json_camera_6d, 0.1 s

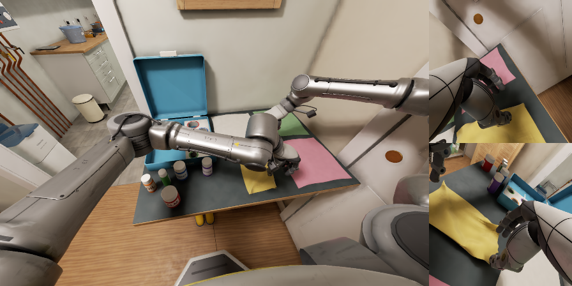R 224 -28 651, -2 70 71, -99 10 -13, 46, tips 14 20 134, 25 82 135, 6 81 135, -12 82 131. L 235 107 523, 1 70 72, -98 14 -11, 45, tips 14 -20 134, 25 -82 135, 7 -81 135, -12 -82 132. Base. Head -12 46. Camera 540, 0 -69 -72
{"right": {"position": [0.224, -0.028, 0.651], "rotation": [0.169, 0.706, -0.688, -0.985, 0.104, -0.135], "gripper": 0.046, "thumb": [0.014, 0.020, 0.134], "index": [0.025, 0.082, 0.135], "middle": [0.006, 0.081, 0.135], "ring": [-0.012, 0.082, 0.131]}, "left": {"position": [0.235, 0.107, 0.523], "rotation": [0.175, 0.705, -0.687, -0.984, 0.135, -0.112], "gripper": 0.045, "thumb": [0.014, -0.020, 0.134], "index": [0.025, -0.082, 0.135], "middle": [0.007, -0.081, 0.135], "ring": [-0.012, -0.082, 0.132]}, "base": [0.000, 0.000, 0.000], "head": [-0.202, 0.799]}

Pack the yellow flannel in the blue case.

{"right": {"position": [0.224, -0.016, 0.664], "rotation": [0.169, 0.706, -0.688, -0.985, 0.099, -0.140], "gripper": 0.046, "thumb": [0.014, 0.020, 0.134], "index": [0.024, 0.082, 0.135], "middle": [0.006, 0.081, 0.135], "ring": [-0.012, 0.082, 0.131]}, "left": {"position": [0.233, 0.118, 0.536], "rotation": [0.169, 0.706, -0.687, -0.986, 0.124, -0.114], "gripper": 0.045, "thumb": [0.014, -0.020, 0.134], "index": [0.025, -0.082, 0.136], "middle": [0.007, -0.082, 0.135], "ring": [-0.012, -0.082, 0.132]}, "base": [0.000, 0.000, 0.000], "head": [-0.203, 0.799]}
